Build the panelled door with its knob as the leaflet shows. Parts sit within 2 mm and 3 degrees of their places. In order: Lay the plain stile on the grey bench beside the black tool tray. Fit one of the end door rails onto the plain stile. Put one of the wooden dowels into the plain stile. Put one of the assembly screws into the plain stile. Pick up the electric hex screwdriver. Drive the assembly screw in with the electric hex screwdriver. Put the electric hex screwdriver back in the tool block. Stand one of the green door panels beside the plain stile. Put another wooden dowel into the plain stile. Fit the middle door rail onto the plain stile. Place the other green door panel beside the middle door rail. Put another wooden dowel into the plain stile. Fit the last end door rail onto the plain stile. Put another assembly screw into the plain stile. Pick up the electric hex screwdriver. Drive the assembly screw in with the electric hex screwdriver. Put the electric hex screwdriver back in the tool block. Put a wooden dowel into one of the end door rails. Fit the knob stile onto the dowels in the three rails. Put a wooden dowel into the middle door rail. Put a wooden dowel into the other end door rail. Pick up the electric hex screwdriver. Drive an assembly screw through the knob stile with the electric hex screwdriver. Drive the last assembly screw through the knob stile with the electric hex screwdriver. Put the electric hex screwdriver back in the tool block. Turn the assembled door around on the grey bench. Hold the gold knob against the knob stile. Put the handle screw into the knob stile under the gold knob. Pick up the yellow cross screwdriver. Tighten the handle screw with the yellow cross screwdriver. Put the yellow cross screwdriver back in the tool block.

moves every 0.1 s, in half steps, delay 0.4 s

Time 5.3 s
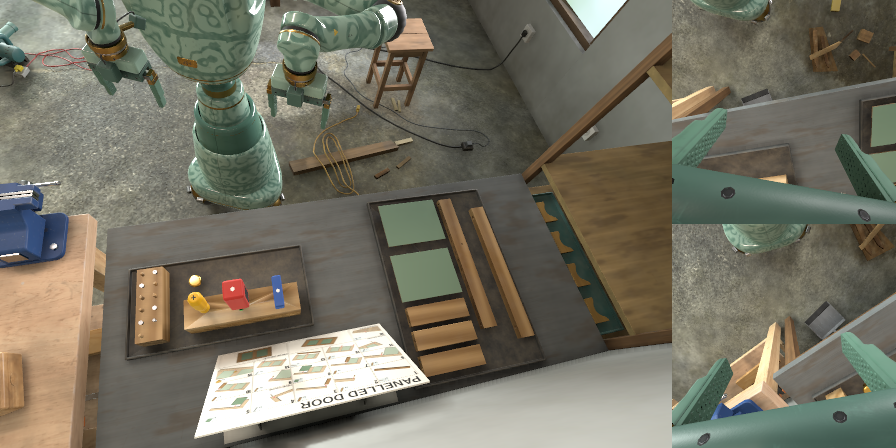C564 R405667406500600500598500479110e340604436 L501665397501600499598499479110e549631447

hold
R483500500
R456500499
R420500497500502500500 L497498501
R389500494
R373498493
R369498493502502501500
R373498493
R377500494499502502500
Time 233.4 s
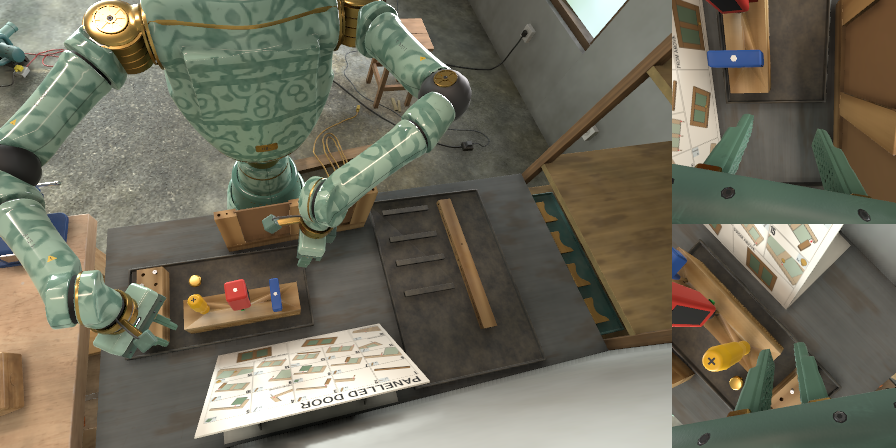C564 R440689275534593489467501406022e377640338 L510685321486599496500504600060e569613372

R450568508494492476500 L623536525503442499500
R468552507495494483500 L622538527505442498500
R481534506497498490500 L622538527503442497500
R490516503499498496500 L621538529503444497500
L621538531503444497500
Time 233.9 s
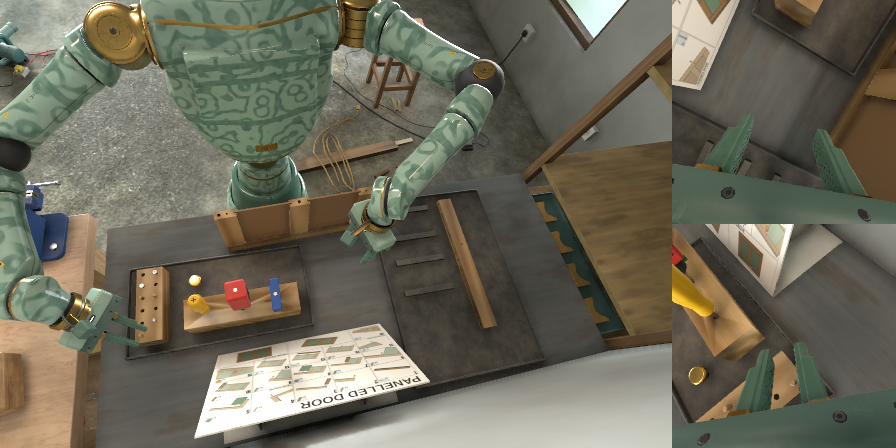C564 R420707276561577482472500404022e362651353 L542695327486598489449503586060e591619390

R502498501500500500500 L621540531505444498500
L621542531505446498500
L619542530507448498500
L617542529507450498500e505514515
L617546529509452499500
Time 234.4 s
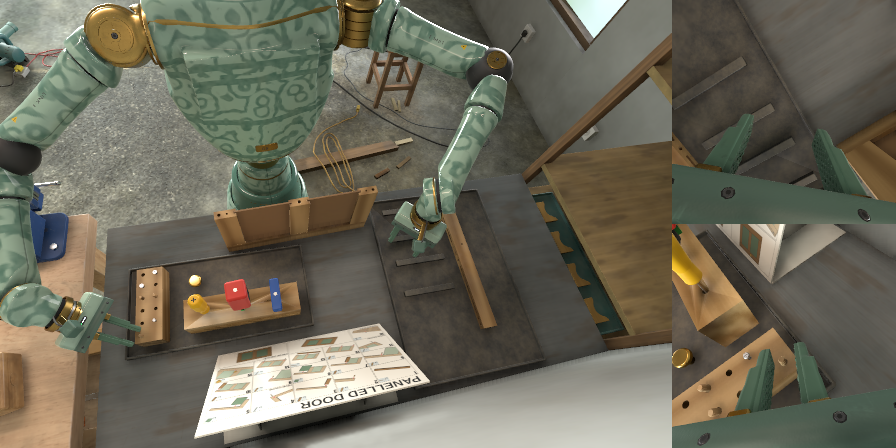C564 R415716277568571482475500403022e363656355 L574705334494599487413502549060e601624406

L613546530511454500500
L597542526511462500500
L578536519510470501500
L552524514506480500500
L529512508504490501500
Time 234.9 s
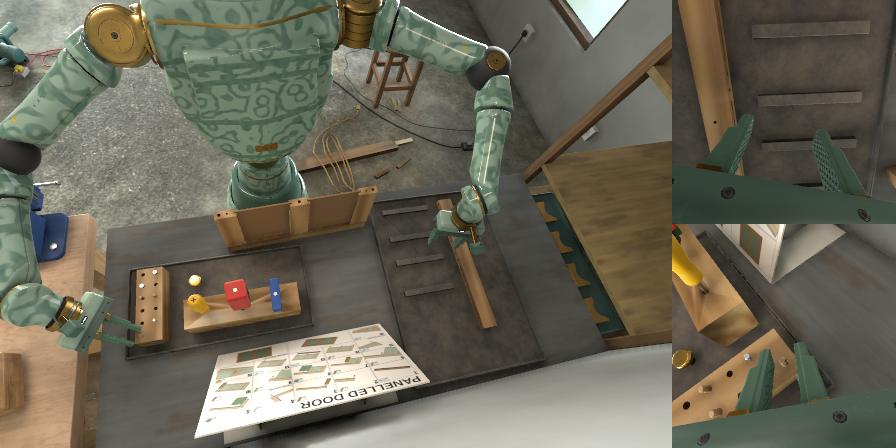C564 R416715277568571482475500403022e362656355 L606717342500600492400500504060e604630412

L512504502
hold
hold
hold
hold
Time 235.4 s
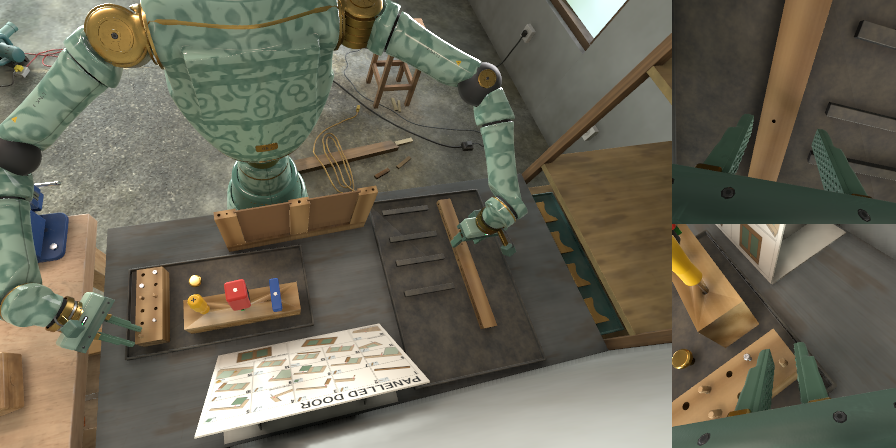C564 R416716277568571482475500403022e362656355 L624725347500600500402499479060e601636408

R508510503 L501512503501502498487
R513522505 L503526503
R511526504 L503532503500502500500
R505522504500500500478 L503528503498504499500
R501514503 L501524503
L499520502
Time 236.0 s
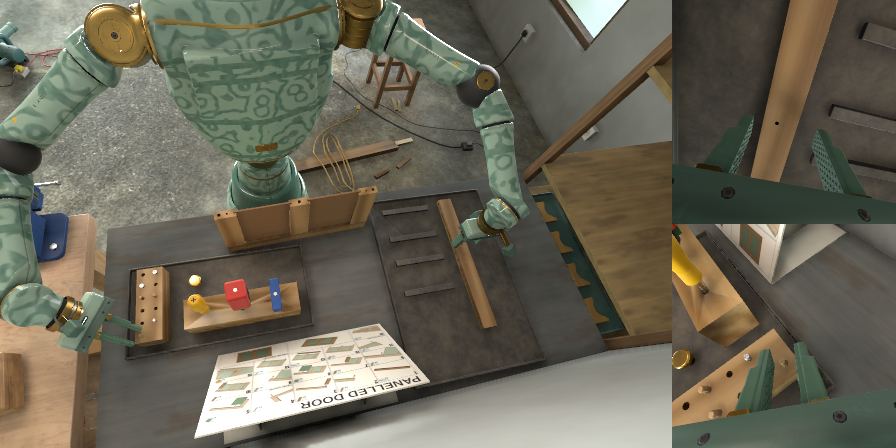C564 R416716278568571482475500403022e363656355 L625726347500600500402500480058e601637407

L500512500
hold
hold
L500498500500500500460
L500498500500500500460
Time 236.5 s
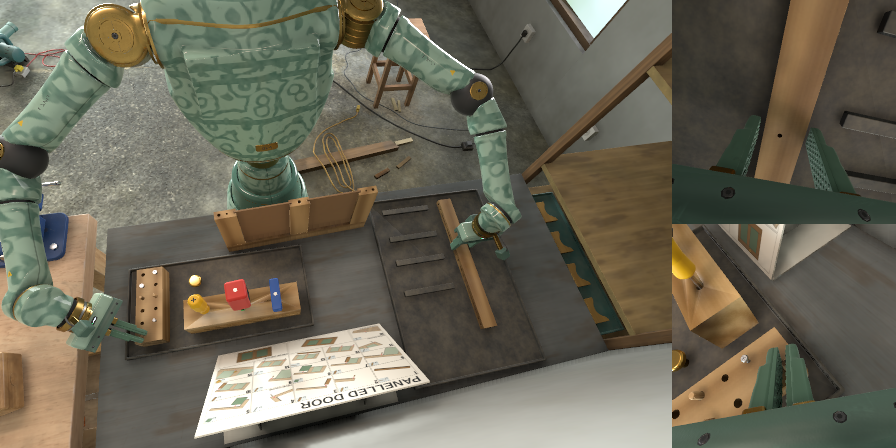C564 R418720278569570482475500403006e364659355 L625733348500600500402500482047e599642405

L499498497500500500460
L498498499500500500490
L498498499500500500490
L500498500500500500490
hold
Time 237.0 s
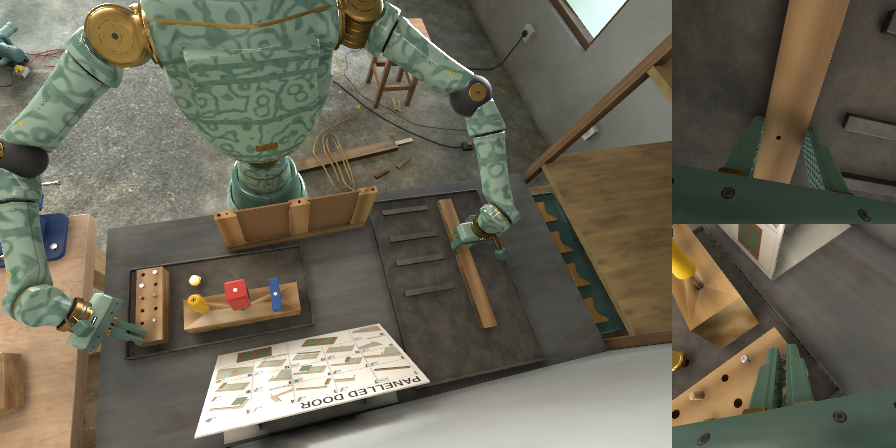C564 R418720278569570482475500403006e364659355 L625734348500600500402500482039e599642405

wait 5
L499498497
hold
hold
hold
R499486502 L500486500
R499464502 L500472500
R501444503500498500500 L500464500
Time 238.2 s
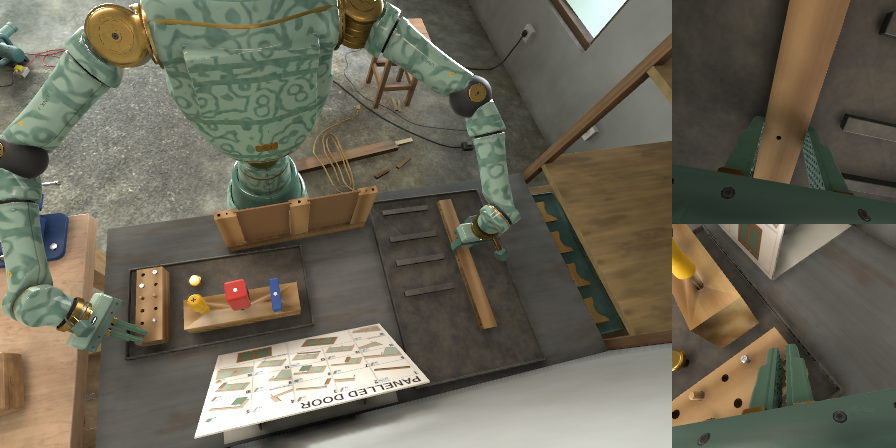C564 R418720278569570482475500403006e364659355 L625734348500600500402500482040e598642405

R508440513500494500500 L499462502
R528440540500482500500 L499468502
R549440564501472503500 L498478499
R565440581503468503500 L500488500
R571438585503468503500
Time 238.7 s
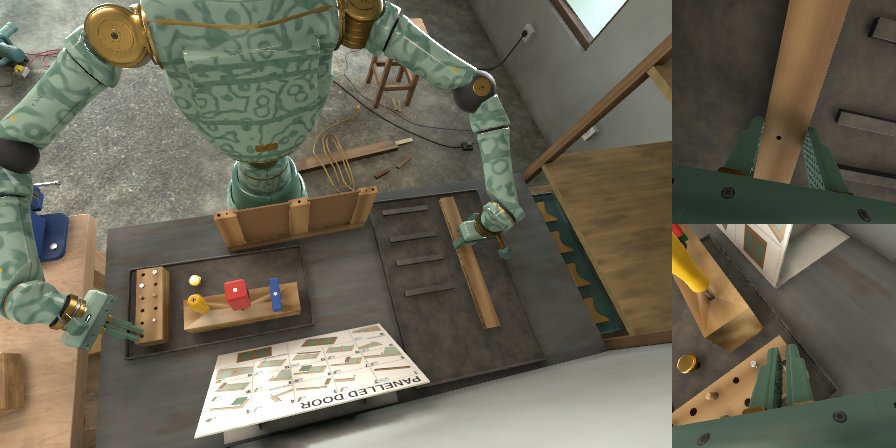C564 R418713279568571483476500403006e362655355 L625729348500600500402500482040e600639406

R575438586502470501500
R578436585502474501500
R580438584503478499500
R581440582504480499500
R585442582503482499500
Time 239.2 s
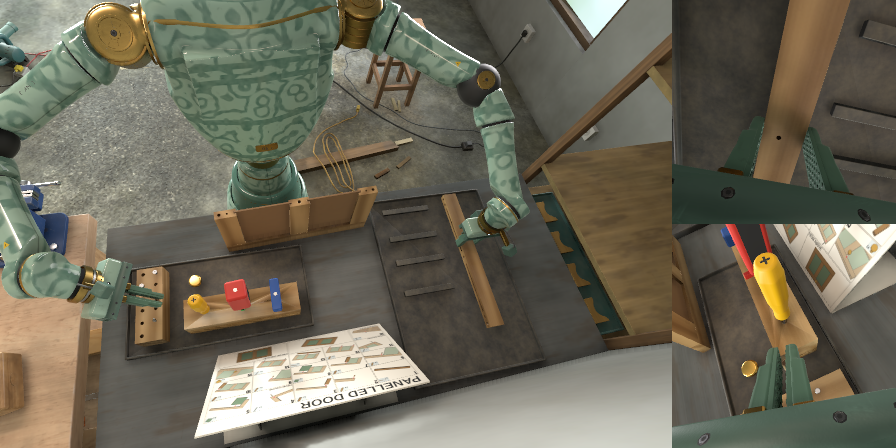C564 R433697296568573500500501400006e357648357 L625725348500600500402500482040e601636408

R588444580503484499500
R589448579503486497500
R589452579503486497500
R591456577503488497500
R594458574501490498500
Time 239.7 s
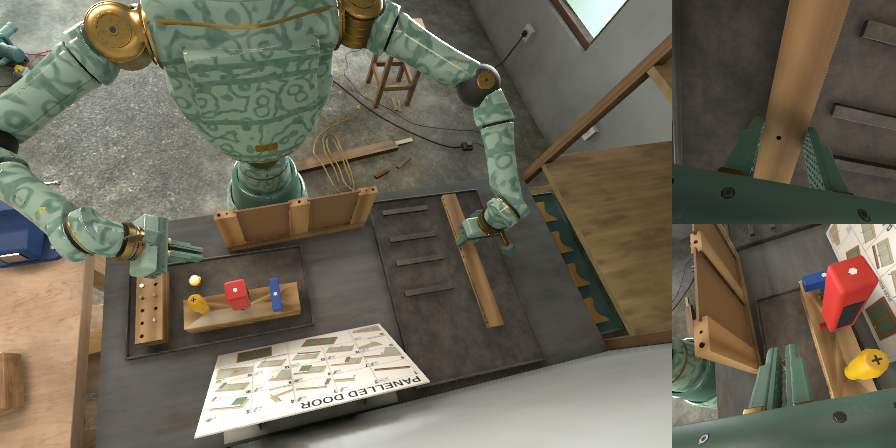C564 R454681318567573514518502402006e359646354 L625725348500600500402500482040e601636408

R597464573501490498500
R601468574501488496500
R602474571501488496500
R605482569501490496500
R605490568499490497500
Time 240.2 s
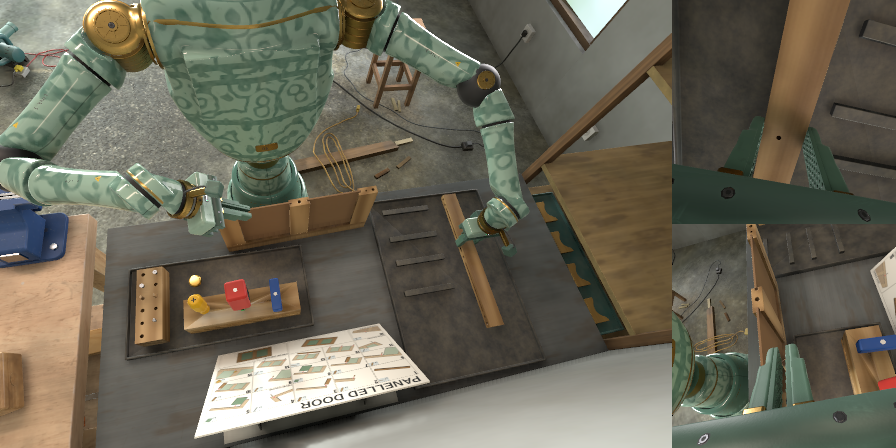C564 R479670338566572522528504404006e373649343 L625725348500600500402500482040e601636408

R609496564499490497500
R610504561499490497500
R611512559497488497500
R610524554497488497500
R608532549497488497500
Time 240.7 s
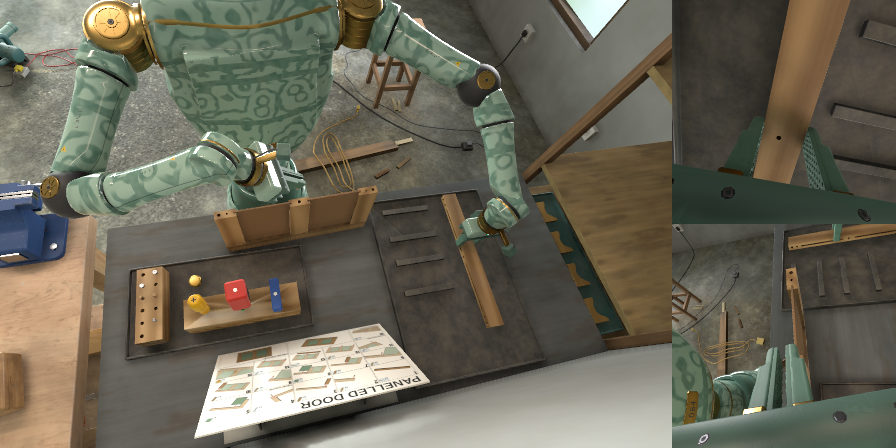C564 R506665356564571529538503408006e401651332 L625725348500600500402500482040e601636408

R596534541497488497500
R578534532496490499500
R552526521498494499500
R530516511499496497500
R514508503
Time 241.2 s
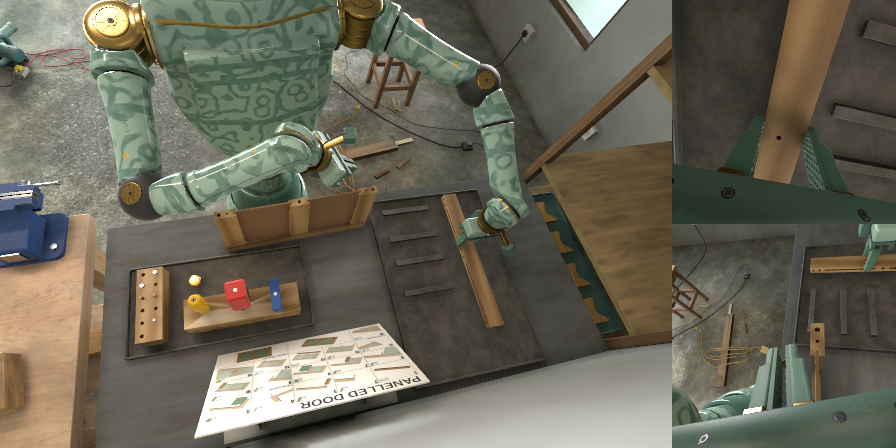C564 R535671371561571535549501413006e432652333 L625725348500600500402500482040e601636408

hold
hold
hold
hold
hold
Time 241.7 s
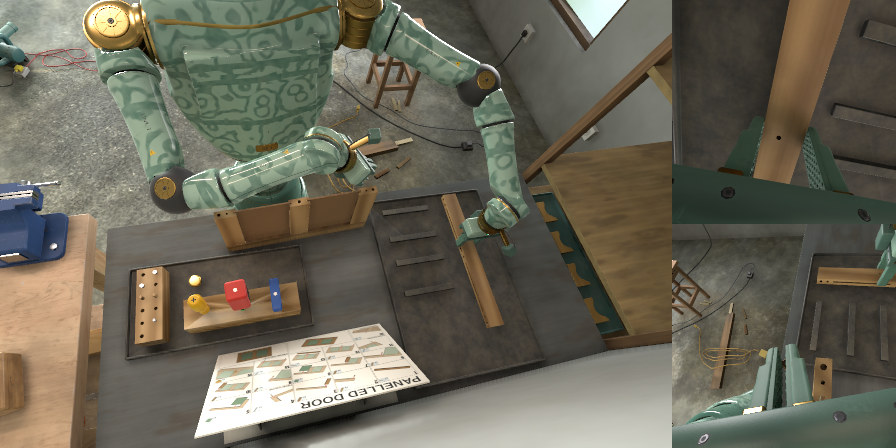C564 R546676375560570537553500415006e444653338 L625725348500600500402500482040e601636408

R498500499
hold
R498500499
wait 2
R507504487
R515508471499500502500
R519510464e513502507
R521510465
R513514477
R505512491
